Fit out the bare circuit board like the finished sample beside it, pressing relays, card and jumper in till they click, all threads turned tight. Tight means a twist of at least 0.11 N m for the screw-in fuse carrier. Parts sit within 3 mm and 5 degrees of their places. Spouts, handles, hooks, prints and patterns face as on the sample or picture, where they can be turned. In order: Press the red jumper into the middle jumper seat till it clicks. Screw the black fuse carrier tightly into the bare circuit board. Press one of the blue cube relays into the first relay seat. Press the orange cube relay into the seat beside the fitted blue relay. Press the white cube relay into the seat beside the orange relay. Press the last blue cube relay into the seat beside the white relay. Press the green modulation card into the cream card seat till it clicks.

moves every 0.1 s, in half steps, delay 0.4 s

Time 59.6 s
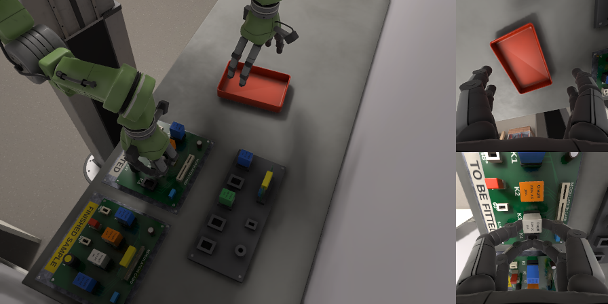C560 R464677343501600499593499462022t518482645i518520646m482505641r482496641e405638387 L523659409500600500435500424126t518574647i518426647m482426647r482574647e471621459

R498494502
hold
hold
R498498502t501525488i500463481m500478487r500522487
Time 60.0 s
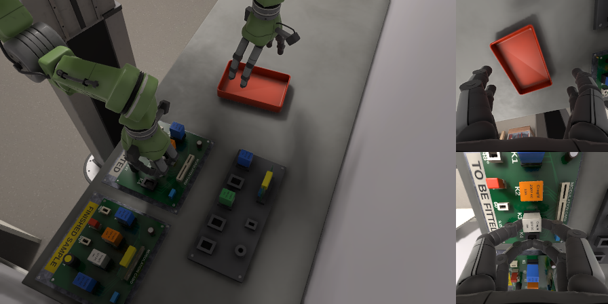C560 R464676343500600499593500462022t518481645i518520646m482505641r482496641e405636387 L524660408500600500435500424126t518574647i518426647m482426647r482574647e471622459

Rt500509497i500486496m500492497r500508497
Rt500499500i500500501m500500501r500499500
R498496502i500501500m500501500
R498486502t500499499i500501499m500501499r500499499
R502472500t500498499i500501499m500502499r500499499
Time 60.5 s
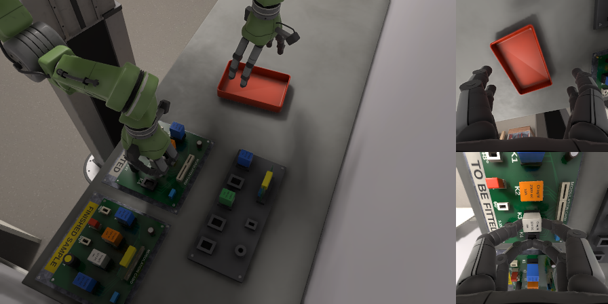C560 R464676343500600499593500462023t518481646i518520646m482506641r482495641e405636387 L524659409500600500435500424126t518574647i518426647m482426647r482574647e471621459

R522454502t500494500i500504499m500508501r500492501
R546446506t500491501i500507500m500517504r500483504
R578452509t500494501m500517504r500482504
R600468511m500514503r500486503
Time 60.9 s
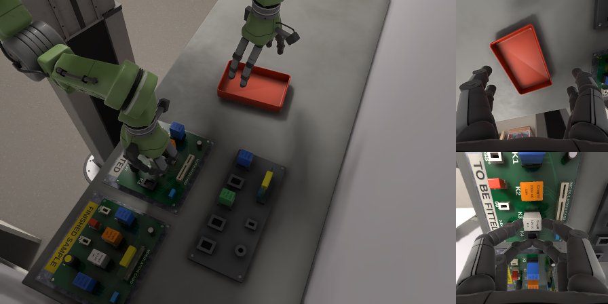C560 R465673343500600499593500462028t518479645i518523646m482508642r482493641e406634387 L524659409500600500435500424126t518574647i518426647m482426647r482574647e471621459

R612482511500502500500r500492502
R614494511m500504501
R614504511m500502501r500498501
R609514512500500498500
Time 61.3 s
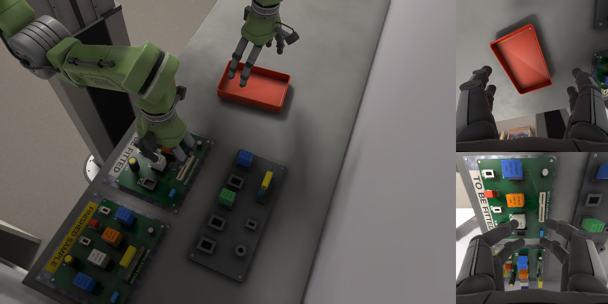C560 R479664344499600499593500462042t518471646i518529646m482525646r482475645e417628381 L524659409500600500435500424126t518574647i518426647m482426647r482574647e471621459

R597526512m500501500r500499500
R578534509501502496500
R550536506
R524532502
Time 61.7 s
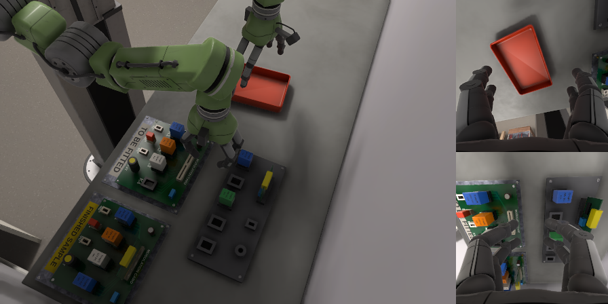C560 R503665346498600499592502461043t518471646i518529646m482529647r482471647e437626376 L524659408500600500435500424126t518574647i518426647m482426647r482574647e471622459

R506522501
R498510500
hold
hold
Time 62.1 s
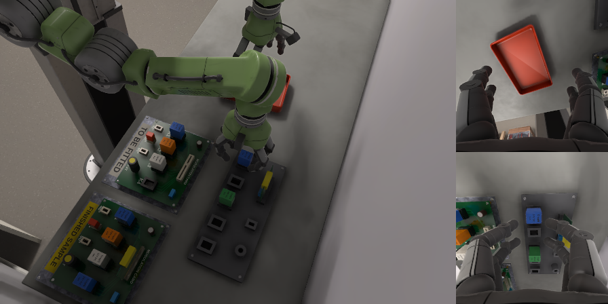C560 R516672347499600500592501461043t518471646i518530646m482529647r482471646e446628374 L524660409500600500435500424126t518574647i518426647m482426647r482574647e471621459

hold
hold
hold
R498512502t500505500i500495500m500495500r500505500
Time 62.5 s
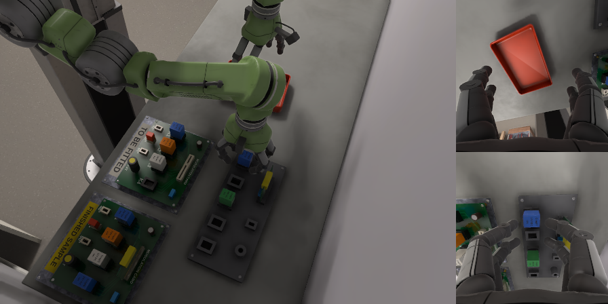C560 R515673347499600500592500461043t518471646i518530646m482530647r482471646e446629374 L524659409500600500435500424126t518574647i518426647m482426647r482574647e471621459

R498522502500498500500t500511500i500489500m500489500r500511500
R498520502t500511500i500488500m500488500r500512500
Rt500511500i500488500m500488500r500512500
Rt500505498i500492497m500492497r500508497
Rt500518492i500475488m500478489r500522489
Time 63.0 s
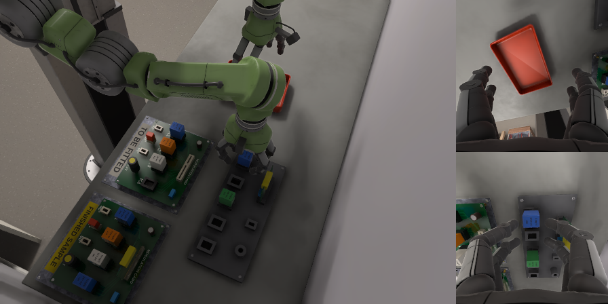C560 R516676347499600500592500461033t518476646i518525647m482525647r482475647e445630374 L524659409500600500435500424126t518574647i518426647m482426647r482574647e471621459

Rt501529484i500460475m500466478r500534478
R498498500t501531483i500457473m500469479r500531479
R496486501t500533482i500455472m500472481r500528481
R494470501m500472482r500528482
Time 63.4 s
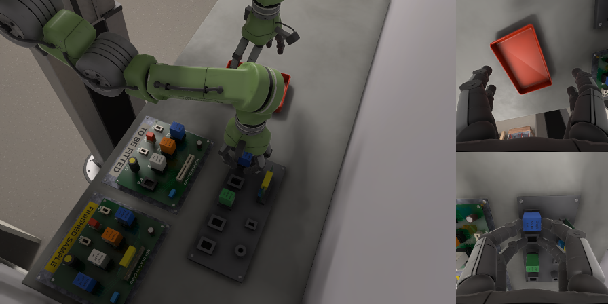C560 R516676347500600500592500461025t518480647i518521647m482513645r482487645e445630374 L524659409500600500435500424126t518574647i518426647m482426647r482574647e471621459

R480450497
R463436490
R436436483
R411448475
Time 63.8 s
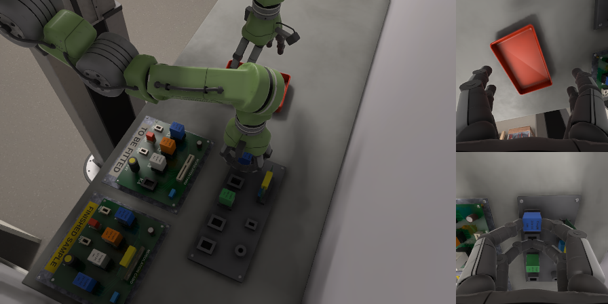C560 R515675347499600500592500461022t518481646i518520646m482505640r482495640e445629374 L524660409500600500435500424126t518574647i518426647m482426647r482574647e471621459

R395464470
R390476469
R390488469
R390498469
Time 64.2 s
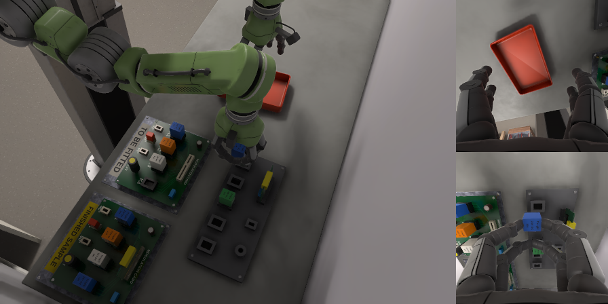C560 R506663345500600499592500461022t518481646i518520646m482505641r482495641e437626375 L524660409500600500435500424126t518574647i518426647m482426647r482574647e471621459

R392512470
R395524470
R409536475
R426544482
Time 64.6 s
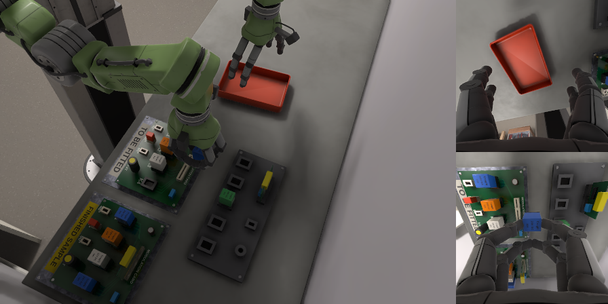C560 R484659338501600500592499461022t518482646i518520646m482505641r482495641e421625377 L524659409500600500435500424126t518574647i518426647m482426647r482574647e471621459

R453544488
R477536494
R492522499
hold
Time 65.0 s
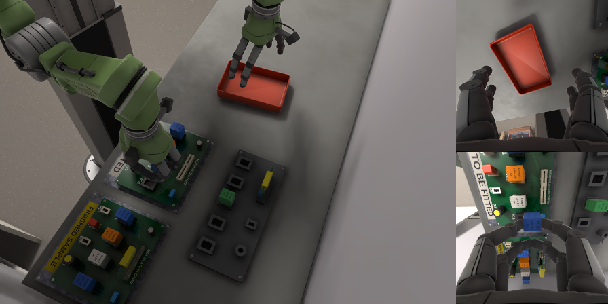C560 R464664333500600500592500461022t518482646i518520646m482505641r482495641e410630382 L524659409500600500435500424126t518574647i518426647m482426647r482574647e471621459

R500500502
hold
hold
hold
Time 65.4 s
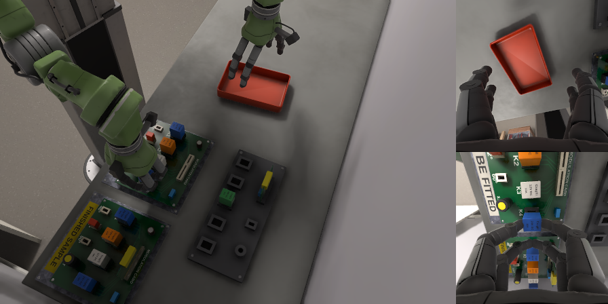C560 R460671331500600500592500461022t518482646i518520646m482505641r482495641e408634382 L524659408500600500435500424126t518574647i518426647m482426647r482574647e471621459

R497506504502500500500
R497512504
R497514504502500500500
R498510502e498500502
R498512502e495498503
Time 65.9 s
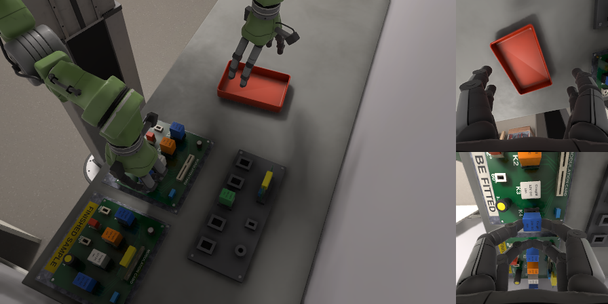C560 R460671332499600500592500461022t518482646i518520646m482505641r482495641e408634382 L524659409500600500435500424126t518574647i518426647m482426647r482574647e471621459

R498518502e495502505
R495526503e495510505
R495534503e493512507
R496538501
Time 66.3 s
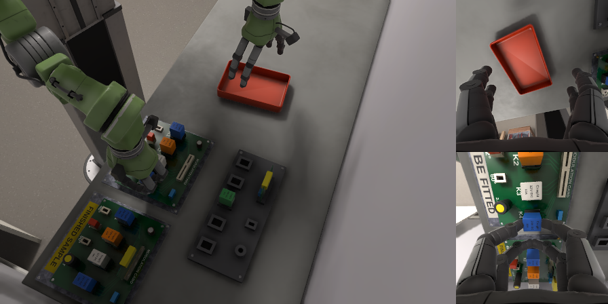C560 R460674332499600501592501461022t518482646i518520646m482505641r482495641e408634383 L524659409500600500435500424126t518574647i518426647m482426647r482574647e471621459

R496536501
R496530499
R496526501
R498514502
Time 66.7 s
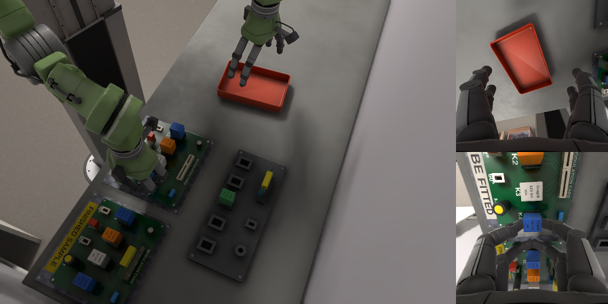C560 R460676332501600501592500461022t518483645i518521645m482505641r482495641e407635383 L523659409500600500435500424126t518574647i518426647m482426647r482574647e471621459

R498500502
R498496502
R498492502
R498492502
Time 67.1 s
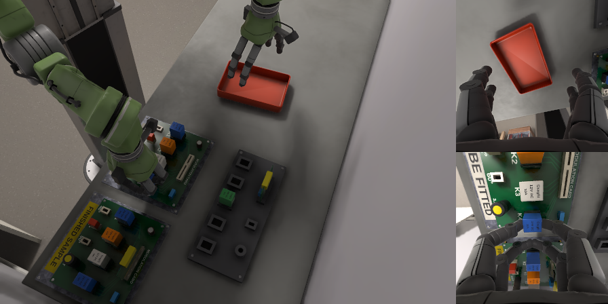C560 R460676332501600501592500461022t518482645i518520645m482505641r482495641e407635383 L523659409500600500435500424126t518574647i518426647m482426647r482574647e471622459

hold
hold
hold
R498498502t500525489i500463482m500478487r500522487
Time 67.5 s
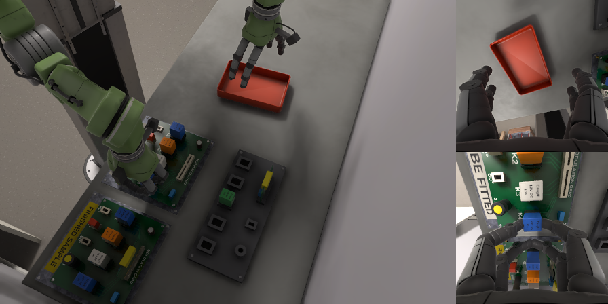C560 R460676332499600502592501461022t518482645i518520646m482505641r482495641e407634383 L524660408500600500435500424126t518574647i518426647m482426647r482574647e471621459

R498500502t500509497i500486496m500492496r500508496
Rt500499500i500500501m500501500r500499500
R498498502i500501500
R498490502t500499500i500501500m500501500r500499500
R502476502500500500500t500498500i500501500m500501500r500499500
